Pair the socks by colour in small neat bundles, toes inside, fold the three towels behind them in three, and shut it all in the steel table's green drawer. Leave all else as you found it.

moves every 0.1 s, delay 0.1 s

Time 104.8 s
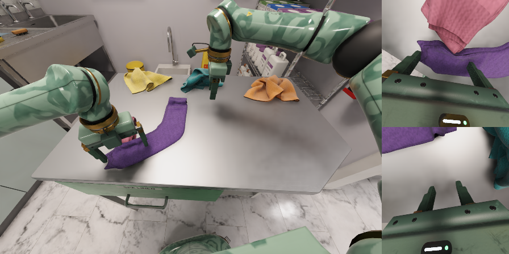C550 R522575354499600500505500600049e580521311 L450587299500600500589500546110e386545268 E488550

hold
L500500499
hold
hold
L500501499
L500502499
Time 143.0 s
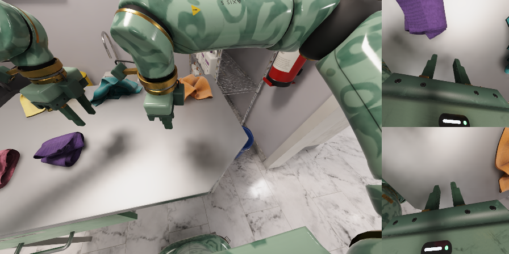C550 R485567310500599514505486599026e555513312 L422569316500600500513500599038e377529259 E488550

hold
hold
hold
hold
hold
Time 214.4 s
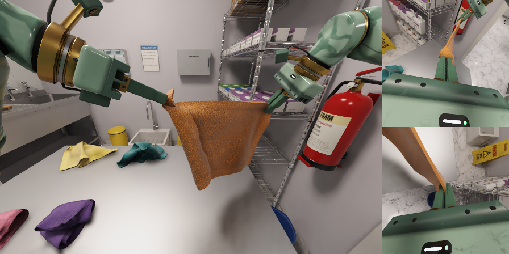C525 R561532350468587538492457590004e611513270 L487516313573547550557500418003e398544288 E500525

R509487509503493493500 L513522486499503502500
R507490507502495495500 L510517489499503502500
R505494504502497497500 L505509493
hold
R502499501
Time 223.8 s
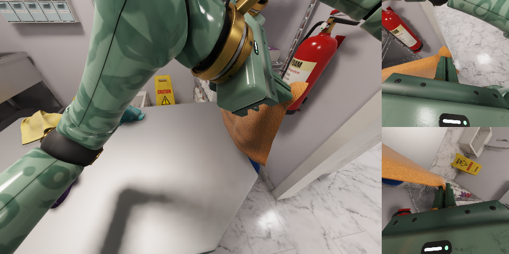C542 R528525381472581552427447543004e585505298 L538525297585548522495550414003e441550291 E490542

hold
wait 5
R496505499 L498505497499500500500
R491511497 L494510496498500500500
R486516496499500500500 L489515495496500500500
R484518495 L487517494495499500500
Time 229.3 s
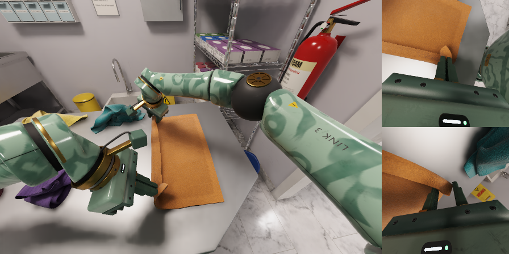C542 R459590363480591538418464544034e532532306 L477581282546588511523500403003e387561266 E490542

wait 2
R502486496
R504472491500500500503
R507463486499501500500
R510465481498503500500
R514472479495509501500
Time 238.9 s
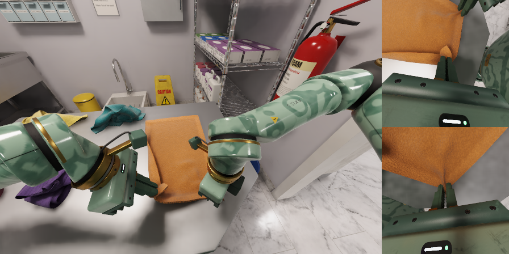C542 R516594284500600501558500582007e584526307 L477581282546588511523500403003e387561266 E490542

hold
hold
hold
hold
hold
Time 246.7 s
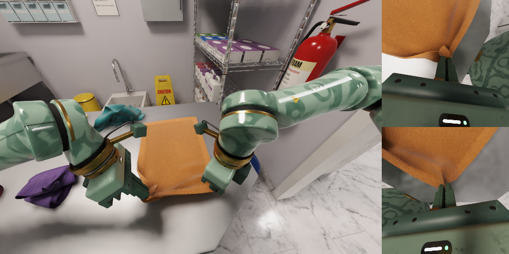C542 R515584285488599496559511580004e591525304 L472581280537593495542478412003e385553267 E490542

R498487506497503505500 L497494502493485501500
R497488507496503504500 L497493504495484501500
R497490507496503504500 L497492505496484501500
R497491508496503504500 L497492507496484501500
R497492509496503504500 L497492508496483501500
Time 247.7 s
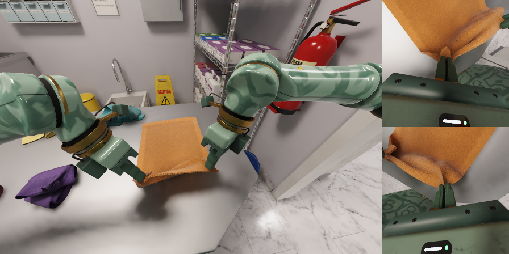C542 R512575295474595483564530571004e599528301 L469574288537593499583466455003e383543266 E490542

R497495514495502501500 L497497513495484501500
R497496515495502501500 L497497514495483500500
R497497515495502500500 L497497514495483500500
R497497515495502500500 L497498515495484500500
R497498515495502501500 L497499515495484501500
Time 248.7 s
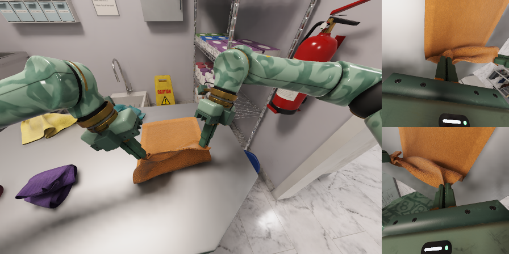C542 R509573311472590468568543560004e593530304 L466574303535594502592465516002e385538268 E490542

R497507515496502499500 L497507515495484501500
R498508514496502499500 L497508514495484501500
R498508514496502499500 L497508514494484501500
R498508514496501499500 L498508513494484501500
R497509513496500499500 L498509513495485501500
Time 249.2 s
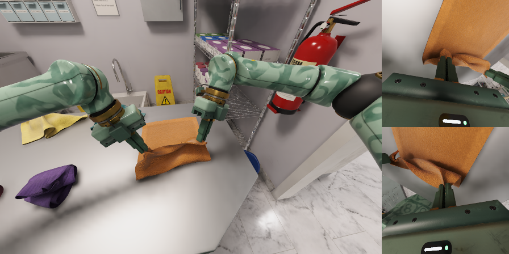C542 R507578319472588462570546555004e588532306 L464578311533594501584470545002e387537270 E490542

R498511512496500499500 L497510512496487501500
R498512512496500499500 L497512512496487501500
R498513512496500499500 L498513511496487501500
R498514511497499498500 L498514511496487501500
R498514510497499498500 L498514510497488501500
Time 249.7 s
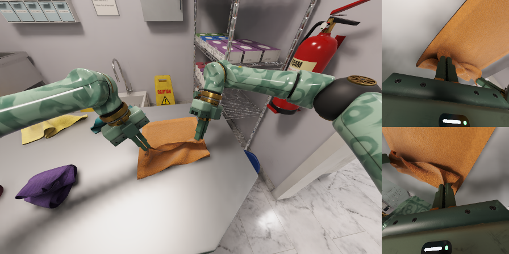C542 R506584325474585455571548551004e581534309 L463584318531595501571476566002e389538272 E490542

R499513509 L499513508497490501500
R499510506498500500500 L499511506497492501500
R500508504498500500500 L499508504498493501500
R500505502 L499504503
R500502501500500499500
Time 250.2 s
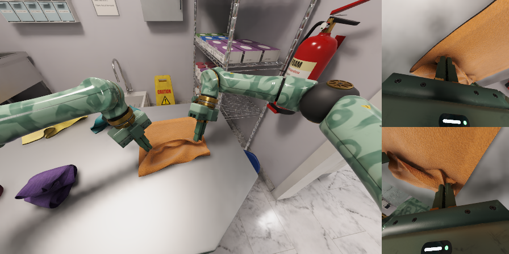C542 R506590329476584451571550550004e575537310 L462590321530595501560480578002e391541274 E490542

L500500500500500500500
hold
hold
R500496498499500500500 L500496498499500499500
R501492497 L500492497498500498500
R501488495499500501500 L500488496498500497500
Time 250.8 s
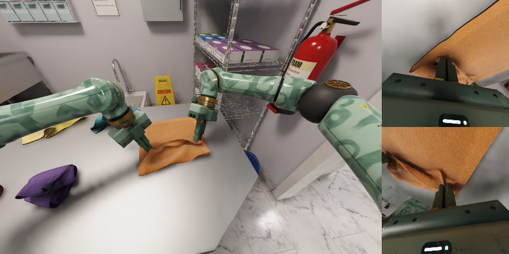C542 R506590329477584451571549550004e574537311 L462590322530595501559480578002e391541274 E490542

R502485494498500501500 L500486496497500496500
R502484494498500501500 L501486495497500496500
R501485494498500501500 L501486495496500496500
R501486494498500501500 L500486495497500496500
R501487494498500501500 L500487496497500497500
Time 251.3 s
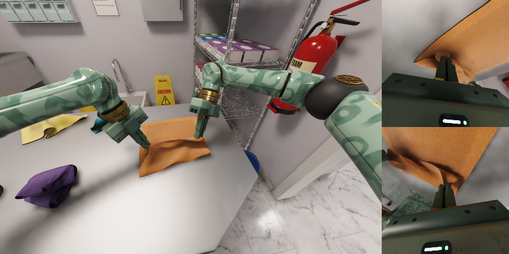C542 R506583327476582449570551549004e576534310 L463583320536593496558481579002e390539273 E490542

R501489495498500501500 L500490497498500497500
R501492496 L500493498498500498500
hold
R501498499 L500498499
hold
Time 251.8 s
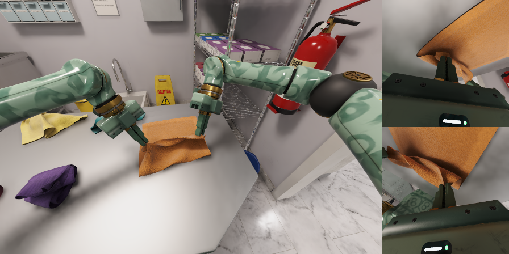C542 R507578325475581447570553548004e578532309 L462579318540591493558481579002e389537272 E490542

hold
hold
R500495496 L501497496499501499500
R501490492 L502494493498501499500
R502485488 L502490490497501499500
R502484485500500501500 L502489487496501499500
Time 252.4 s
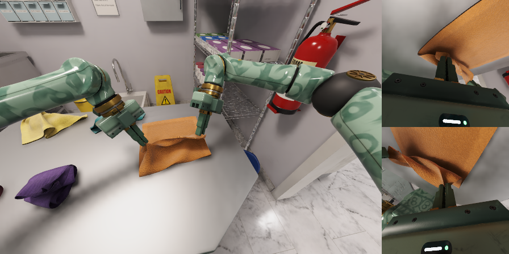C542 R507576323475581447570553548004e579532309 L463578317541591491558482579002e389537272 E490542

R502484483 L502488486495501499500
R503485482 L503489484495501498500
R503487481 L504490483e496491495
R503488481 L504490483e495491494
R504490481 L503491484
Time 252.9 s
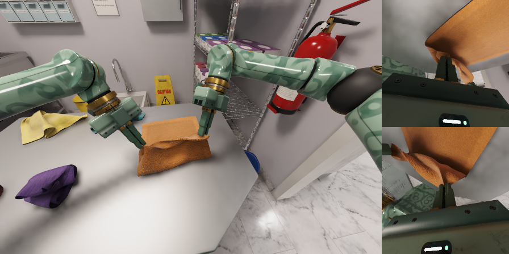C542 R508569315475581447570553548004e585529307 L464572310543589484559486579002e388534270 E490542

R504492483 L503493485
R503494486 L502494487
R502496488 L502495490
R501498493 L501497494
Re502498499
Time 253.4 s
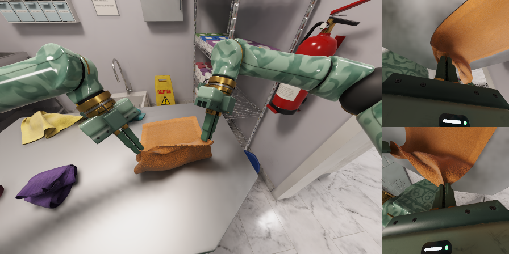C542 R510565307475581447570553548004e589529305 L465569303543589484559486579002e385531268 E490542

hold
hold
hold
R500500500500497503500 L500500501
R499501502500492506500 L500501502499500500500
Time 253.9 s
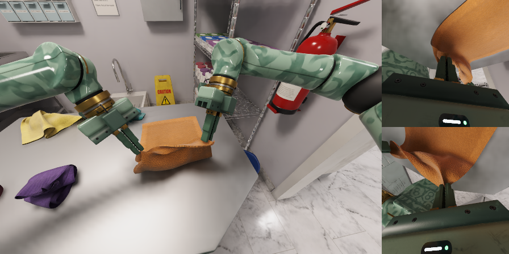C542 R510565307475581447569553548004e589528305 L465569302543589484559486579002e385531268 E490542

R499502504501488508500 L500501503498500500500
R499502505502485510500 L499501504498500500500
R499502505502483511500 L499501505498500500500
R499502504502483511500 L500501505498500500500
R499502505502484510500 L500502504498501500500
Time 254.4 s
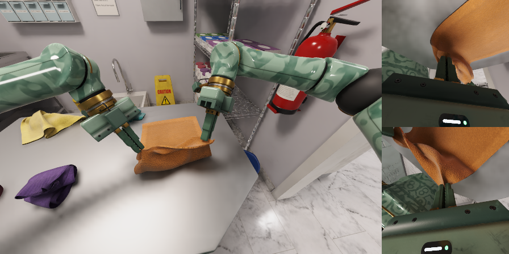C542 R510566309475578443549561562004e587529306 L465569304543588482559488580002e386532269 E490542

R499502505502484510500 L499502504498501500500
R499502505503483511500 L499501504498500500500
R499502505503483511500 L499501505498500500500
R500502504502483511500 L500501505
R500502505502483511500 L499501505498500500500
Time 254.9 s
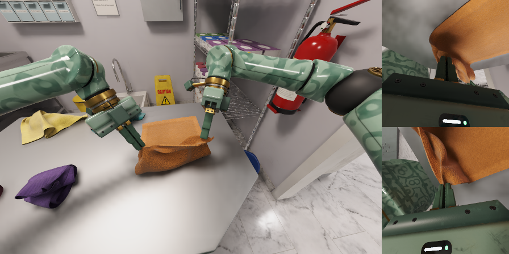C542 R509567312478576439516565575004e583530308 L465570307543587478560491579002e388532271 E490542

R500502505502485510500 L499501504
R499501504502487509500 L499501503498500500500
R499501502502489507500 L500501502
R500501502501491505500 L500501502
L500500501
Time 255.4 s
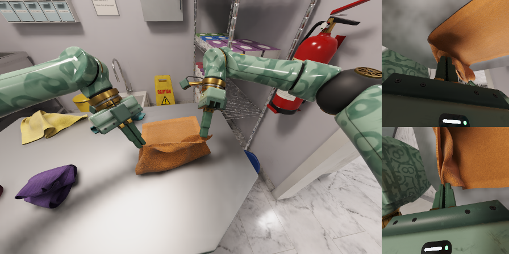C542 R509569314481574436486562577004e579530309 L464571309543587475560493580002e390533272 E490542

R500500500500498501500
hold
hold
hold
R500498497502504499500 L500498497500500501500
R501497494503508497500 L501496494501500502500
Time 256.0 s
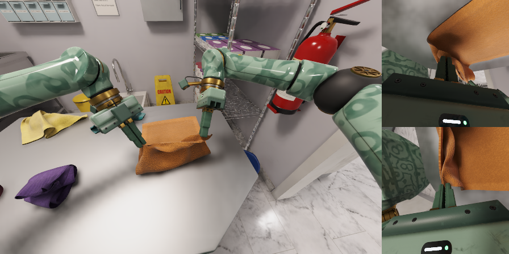C542 R509569315482574435481562576004e578530309 L464571310543587475560493579002e390533273 E490542

R502496490505512495500 L502495490503500502500
R502497487505514494500 L502496487504500502500
R502497485506515494500 L502497484503500503500
R502498484506516494500 L502497483503500503500
R503499482506516493500 L503497482503500503500
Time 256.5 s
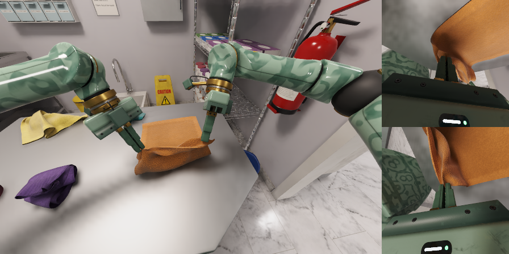C542 R509568309476582448506555583004e587530306 L465570304539590480561491579002e388531270 E490542

R503500481505516493500 L503498481503499503500
R504499480505516493500e515493492 L503499480503499503500
R504500479506516493500 L504500479503500503500
R504503476506515492500 L504502476502499505500
R504507474505514490500 L504506473501498507500
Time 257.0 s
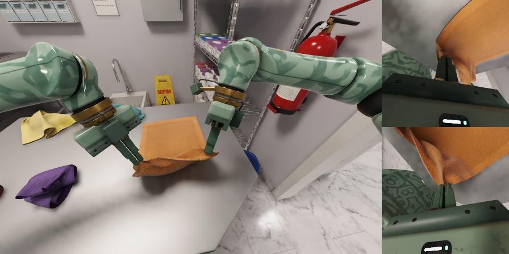C542 R511568299474590465536543583004e595528303 L467570294534593486560490579002e385528267 E490542

R505512471505514489500 L505510471501498509500e504487501
R504515470505514490500 L506513470500498509500e508487504
R505518470504512492500 L505516470500498508500
R505519472503508494500 L504518473500499506500
R504521476502504496500 L503519477
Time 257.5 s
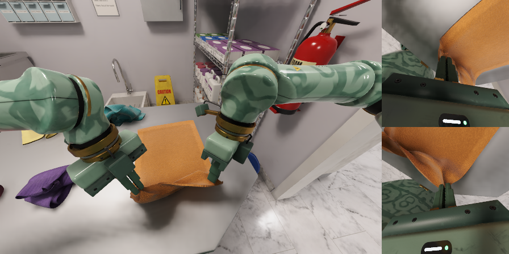C542 R514576284483596478560528575004e595527302 L469576279521597489558497581002e387523268 E490542

R503520480 L503519481499500501500
R503518484500501500500 L503517485
R502514488 L502513489
R501508494 L501507494
R500503498
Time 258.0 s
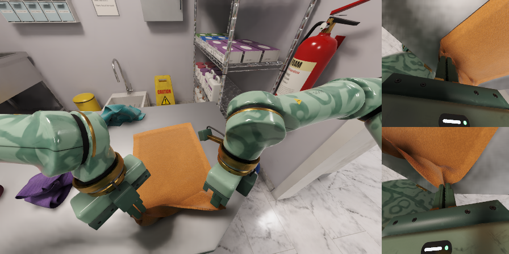C542 R515585275484597479562526574004e594531304 L471585271519597488558498581002e388527270 E490542

hold
hold
R500499500500500499517 L500500499500500500518
hold
hold
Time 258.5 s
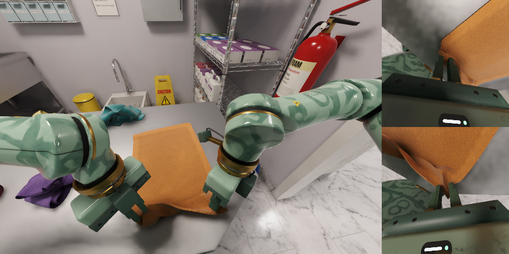C542 R515585275485597479563526574021e594532304 L471585271520597488558498581021e388527270 E490542

L500499500
R501499499500500500520 L500499500500500500520
hold
hold
hold
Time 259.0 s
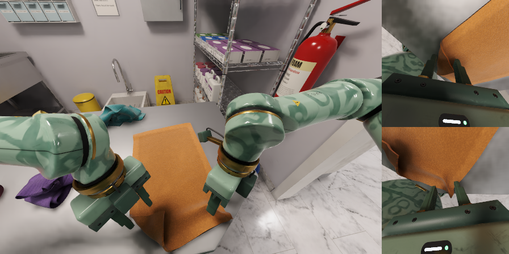C542 R515585275485597479563526574041e594531304 L471585271520597488558498581040e388527270 E490542

hold
R500489501500500501500 L500488501
R499478503 L499478503
R498474505501498502500 L498474504500497500500
R498477507502495503500 L497476506500494500500
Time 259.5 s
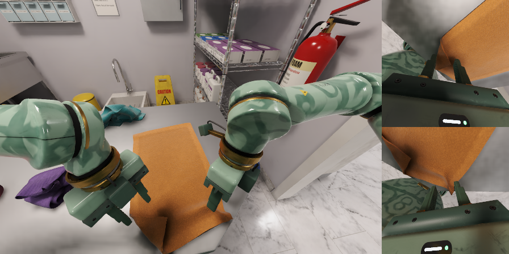C542 R515580276484597479562526574041e594529303 L470580272520597488558498582040e388524269 E490542

R497482511503490504500 L496482509499490500500
R496487515503485506500 L496487510499486500500
R496491518504483507500 L495491510499484499500
R496493520504483507500 L495493510499483499500
R495495521504484506500 L495495510499485499500
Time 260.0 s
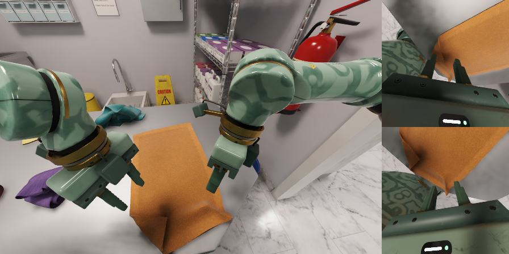C542 R513572284479596480541527587041e596526302 L468572277523597491538499592040e386519265 E490542

R495496521504486505500 L495496510500487499500
R496498518503489504500 L495498509500489500500
R497499514503491503500 L496499506500491500500
R498500507502495502500 L499500503
R499499502
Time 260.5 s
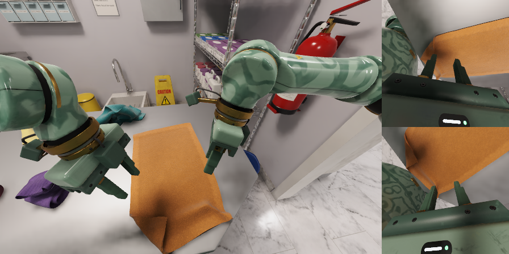C542 R511571293476595480519524595041e596526302 L466571281525597496518500598040e383518261 E490542

L500500500500500500500
L500499499
R500500500500499500500 L500499499500499500500
R500500501502496501500 L501500499500496500500
R500502503504492501500 L502502500500492501500
R500505504507487501500 L502505500500487501500
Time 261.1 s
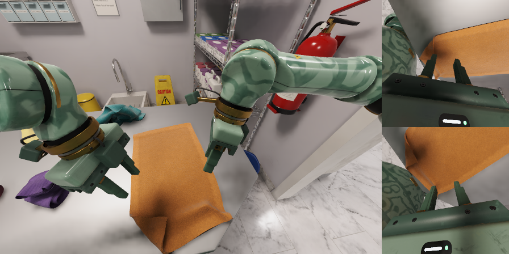C542 R511571293476595481516523596041e596526302 L466571281525597496516500599040e383518261 E490542

R501508505509483501500 L502508500500483501500
R501512505510482501500 L502512500499482501500
R501516505510482501500 L502516499499482502500
R500519503509482502500 L501519500500482502500
R500520502508483502500 L500520500500484501500
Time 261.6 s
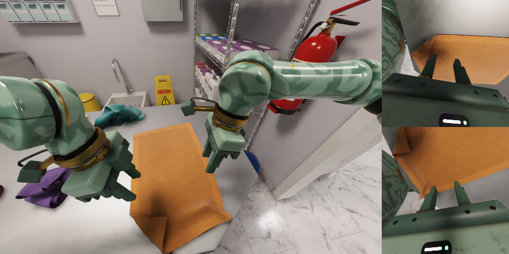C542 R511576296478597489488509599041e595527302 L467576282523597502487501599040e385516262 E490542

R500523501506489501500e501505501 L500522499500489500500e503505505
R500525500503495500500e499508502 L500524499500495500500
R500524500 L500523499
R500520500 L500519500
R500512499 L500511499
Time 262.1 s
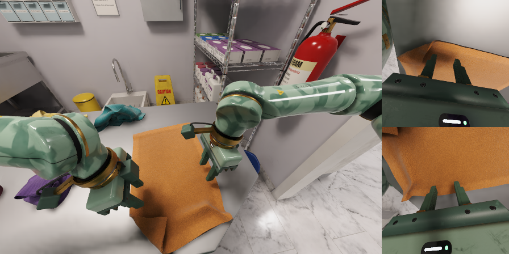C542 R511588297478597493471500596041e595531303 L467588282522597506471501596040e386520265 E490542

L500504499
hold
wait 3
R500500500 L500500500
R500502500 L501501500
hold
